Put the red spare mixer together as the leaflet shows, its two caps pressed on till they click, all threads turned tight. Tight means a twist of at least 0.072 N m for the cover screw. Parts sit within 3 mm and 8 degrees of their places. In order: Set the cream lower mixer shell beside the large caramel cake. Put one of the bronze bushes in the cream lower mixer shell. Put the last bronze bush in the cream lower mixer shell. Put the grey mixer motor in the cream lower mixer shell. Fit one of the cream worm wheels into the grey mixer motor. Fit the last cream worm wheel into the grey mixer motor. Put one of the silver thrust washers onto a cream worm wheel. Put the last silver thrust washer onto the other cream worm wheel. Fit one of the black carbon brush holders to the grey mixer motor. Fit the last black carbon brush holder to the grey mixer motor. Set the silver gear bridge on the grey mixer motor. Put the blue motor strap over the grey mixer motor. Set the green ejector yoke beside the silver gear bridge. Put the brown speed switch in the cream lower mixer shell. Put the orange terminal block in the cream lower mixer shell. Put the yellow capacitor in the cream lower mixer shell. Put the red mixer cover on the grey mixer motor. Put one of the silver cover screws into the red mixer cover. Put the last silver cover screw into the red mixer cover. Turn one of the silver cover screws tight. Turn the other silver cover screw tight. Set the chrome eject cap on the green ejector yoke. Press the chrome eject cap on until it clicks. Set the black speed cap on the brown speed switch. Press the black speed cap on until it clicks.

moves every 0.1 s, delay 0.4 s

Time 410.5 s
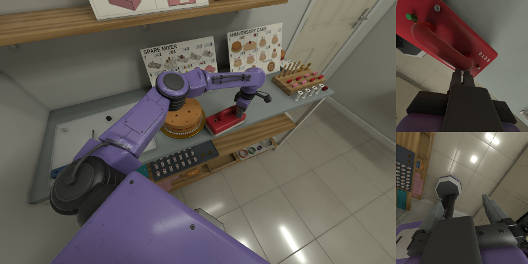C555 R606566254500600500586500448094e619549181 L553640374500600500553500585008e480569335 E531555

L500500500500544500500
L500500500500560499500e495507502
L500500500500567499500
L500500500500569500500e496511502
L500500500500570500500
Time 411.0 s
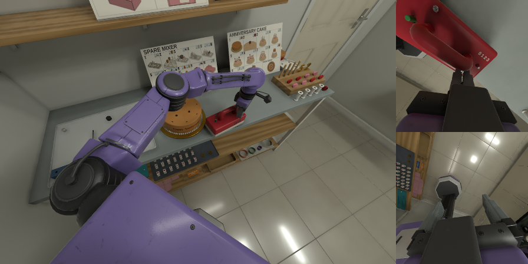C555 R606566254500600500586500448094e620549181 L553640374500600500558500581007e480569335 E531555

L500500500500570500500
L500500500500570500500e498510500
L500500500500570500500
L500500500500570500500
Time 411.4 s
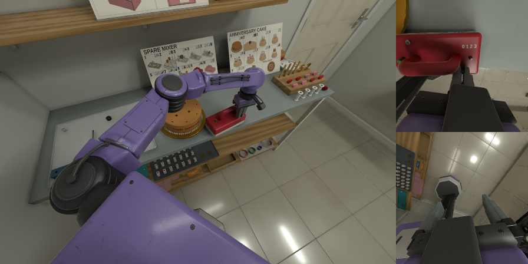C555 R606566254500600500586500448094e619549181 L553639373500600500597500522007e479571335 E531555

L500500500500570500500e500509500
L500500500500571500500
L500500500500571500500
L500500500500570500500e498509499
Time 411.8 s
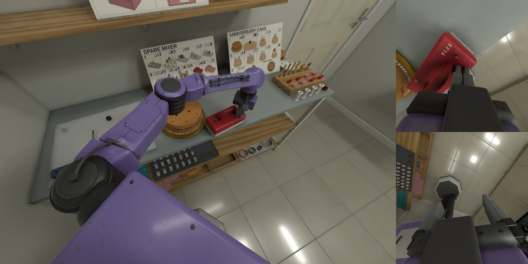C555 R606565254500600500586500448094e619549181 L553639374500600500589500454007e479574336 E531555

L500500500500570500500
L500500500500570500500
L500500500500570500500e500508499
L500500500500570500500
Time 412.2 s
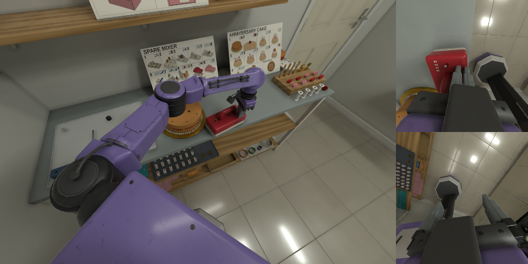C555 R606565254500600500586500448094e619549181 L553639374500600500517500401007e479577335 E531555

L500500500500571500500e500509499
L500500500500571500500
L500500500500571500500
L500500500500571500500e501507499
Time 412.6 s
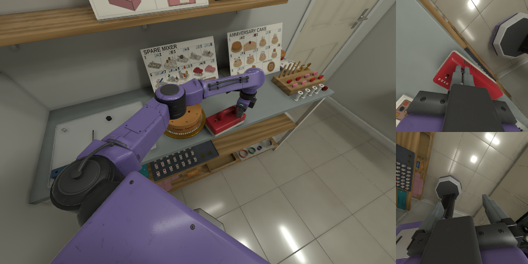C555 R606566254500600500586500449094e620549181 L553640374500600500441500419007e479580335 E531555

L500500500500570500500
L500500500500570500500e500509498
L500500500500570500500
L500500500500571500500
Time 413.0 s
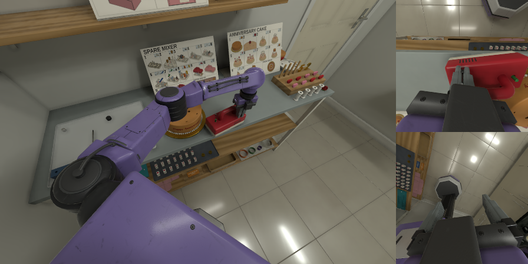C555 R606565254500600500586500448094e619549181 L553639374500600500401500487008e479582335 E531555

L500500500500571500500e500505499
L500500500500567500500
L499500500500548500500
L499500500500527500500
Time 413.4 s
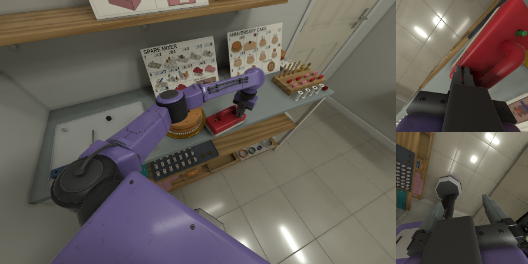C555 R606566254500600500586500448094e619549181 L553640374500600500422500563007e479584334 E531555

hold
hold
hold
hold
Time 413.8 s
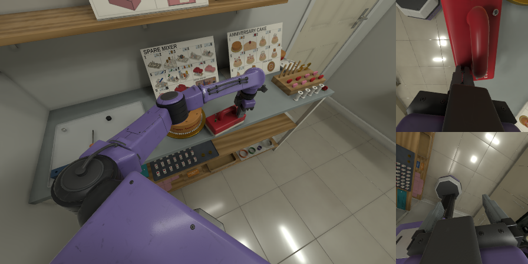C555 R606565254500600500586500448094e619549181 L553639374500600500479500598008e479585334 E531555

L500500500500500500510
L500500500500500500506
hold
hold
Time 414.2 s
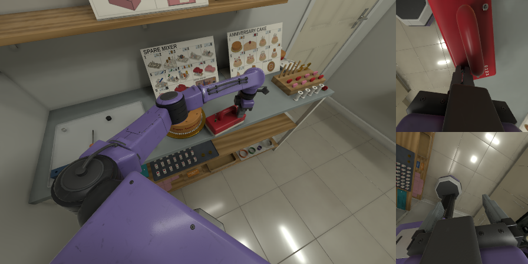C555 R606565254500600500586500448094e619549181 L553639374500600500494500600008e479585334 E531555

L500494500
L500484500e500495501
L500471500e500492501
L500460500
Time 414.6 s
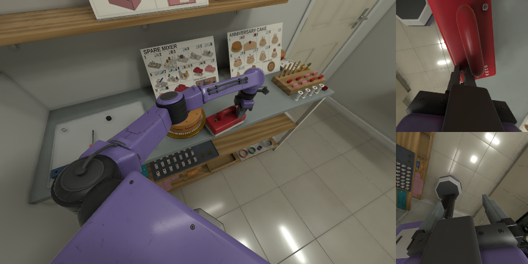C555 R606565254500600500586500448094e620549181 L553640374500600500494500600014e479585334 E531555

L495455498500498500500
L486455496500495500500
L471464493499490500500
L453477490499485500500
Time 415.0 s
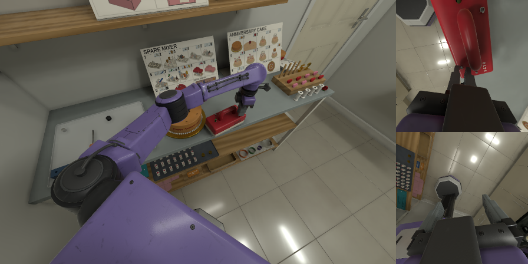C555 R606565254500600500586500448094e619549181 L553635374500600500494500600014e479584335 E531555

L438489486499482500526e431499516
L430496483499480501500e422501510
L428500481499479501500e424500504
L428500481499479501500e424497497
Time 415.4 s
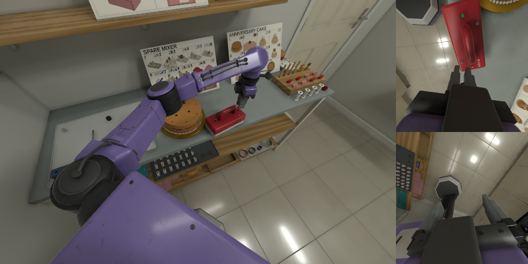C555 R606566254500600500586500448094e619549181 L548620372500600501487499599014e473578337 E531555

L428501481499479501500e426495491
L428501481499480501500e428494485
L428502482499480501500e430495479
L428501482499480501500
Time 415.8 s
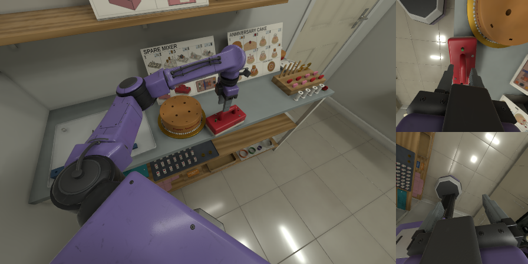C555 R606565254500600500586500448094e620549181 L526618367501600501466499594040e450577341 E531555

L429501482499479500500
L429501482499479500500
L429501481499479500500
L429501481499479501500
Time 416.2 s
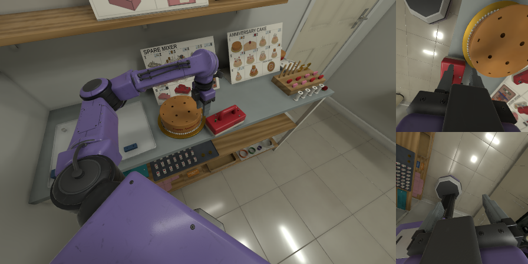C555 R606566254500600500586500448094e619549181 L505618362500600501447499585040e425576337 E531555

L430501482499480501500
L433501483499481501500
L443504486499484501500
L457509489499487500500
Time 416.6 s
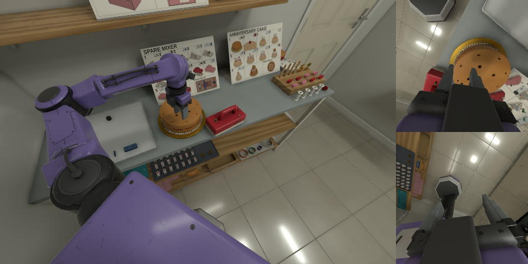C555 R606565254500600500586500448094e620549181 L478618355501600501427500568040e403574325 E531555

L473511493499491500500
L486508496
hold
hold
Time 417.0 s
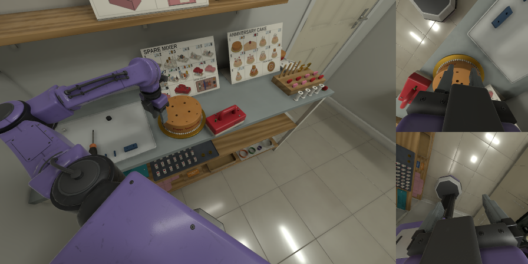C555 R606565254500600500586500448094e620549181 L460618350500600501415500553040e388571307 E531555

hold
hold
B500500505
B500500518
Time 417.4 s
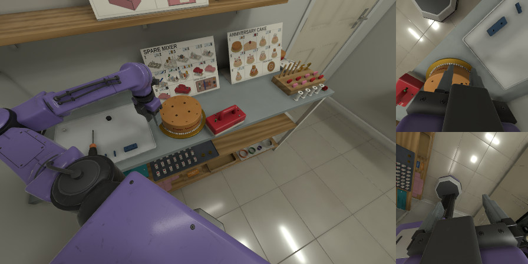C555 R606565254500600500586500448094e620549181 L453621349500600500411500546040e384571300 E531555

B500500536
R499500501 L498501501 B500500551
R498499502 B500500560
L498500500 B500500562
B500500556
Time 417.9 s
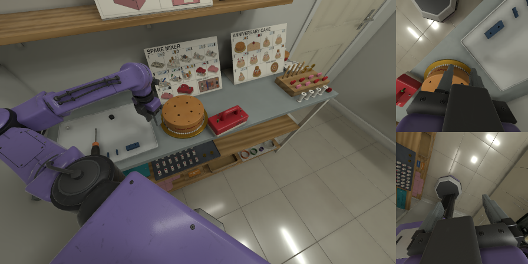C555 R606566254500600500586500448094e619549180 L452621349500600500411500546040e385571302 E531555

L500499499 B500500543
B500500525
L502500500 B503500509
R502501498 B512500502
